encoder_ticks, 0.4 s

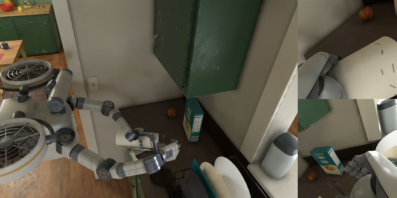R joints 76 46 -1 49 78 -96 19, 542 -351 1297, 11 85 -52, 99 -12 1, 52, tips 15 14 124, 21 81 125, 4 80 125, -12 81 122, -28 83 109. L joints 74 -8 -97 60 40 -106 138, 516 -4 965, 23 7 -97, -39 -91 -15, 93, tips 15 10 122, 22 -102 125, 4 -94 127, -12 -110 118, -28 -115 94. Torso joints 663. Camera 249 -1013 2107, 23 76 -60, 96 -29 1
2915,2574,2039,2606,2932,953,2268,52,15,14,124,21,81,125,4,80,125,-12,81,122,-28,83,109,2895,1957,948,2736,2507,838,3619,93,15,10,122,22,-102,125,4,-94,127,-12,-110,118,-28,-115,94,663

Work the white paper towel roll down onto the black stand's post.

2861,2547,2054,2636,2943,983,2267,52,15,13,124,21,80,125,4,81,125,-12,81,122,-28,83,109,2922,2131,975,2941,2519,898,3543,78,13,-5,124,21,-86,128,4,-85,126,-12,-110,118,-28,-114,96,663
